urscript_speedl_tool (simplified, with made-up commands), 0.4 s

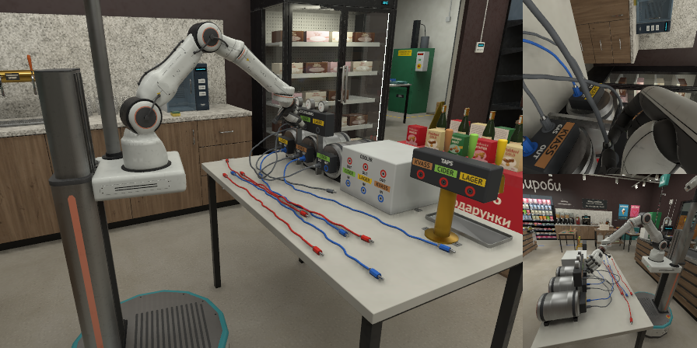R 190 336 1736, 67 66 35, -46 -1 89, 2, tips 23 49 155, 25 81 158, 9 64 89, -15 61 79, -31 59 72. Base. Camera 1362, 0 32 95, 100 1 0

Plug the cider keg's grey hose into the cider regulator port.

speedl(in_tool([-0.010, -0.001, 0.009, 0.00, 0.00, 0.00]), a=5)
rq_move(255)
set_thumb([0.001, 0.007, -0.005])
set_index([0.003, -0.006, -0.005])
set_middle([0.000, 0.000, 0.000])
set_ring([0.000, 0.000, 0.000])
set_little([0.000, 0.000, 0.000])
set_base([-0.001, 0.000, 0.000])
